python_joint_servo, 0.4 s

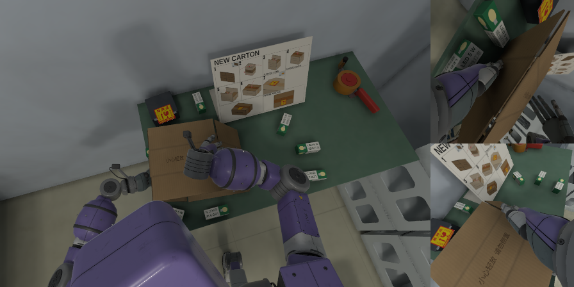R joints 79 18 -61 111 37 -115 158, 498 -1 194, 34 50 -79, 22 -86 -45, 29, tips 55 104 74, 27 143 96, 4 153 102, -17 145 98. L joints 42 45 -38 85 124 -56 62, 459 99 112, -10 -96 27, -40 29 87, 29, tips 55 -104 74, 27 -144 96, 6 -152 104, -19 -145 97. Torso joints 464. Base. Camera 222 -23 987, 35 -6 -94, -17 -99 0
right.servo_j([1.386, 0.317, -1.066, 1.934, 0.646, -2.004, 2.750])
right.gripper.move(0.029)
right.move_thumb(0.055, 0.104, 0.074)
right.move_index(0.027, 0.143, 0.096)
right.move_middle(0.004, 0.153, 0.102)
right.move_ring(-0.017, 0.145, 0.098)
left.servo_j([0.740, 0.783, -0.666, 1.479, 2.170, -0.982, 1.090])
left.gripper.move(0.029)
left.move_thumb(0.055, -0.104, 0.074)
left.move_index(0.027, -0.144, 0.096)
left.move_middle(0.006, -0.152, 0.104)
left.move_ring(-0.019, -0.145, 0.097)
torso.move(0.464)
base.move(0.000, 0.000, 0.000)

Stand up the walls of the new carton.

right.servo_j([1.335, 0.486, -0.914, 2.071, 0.758, -1.937, 2.667])
right.move_thumb(0.056, 0.104, 0.074)
right.move_middle(0.005, 0.153, 0.102)
right.move_ring(-0.018, 0.145, 0.098)
left.servo_j([0.745, 0.781, -0.674, 1.475, 2.165, -0.987, 1.098])
left.move_thumb(0.056, -0.104, 0.074)
left.move_index(0.027, -0.143, 0.097)
left.move_middle(0.005, -0.153, 0.102)
left.move_ring(-0.024, -0.151, 0.089)
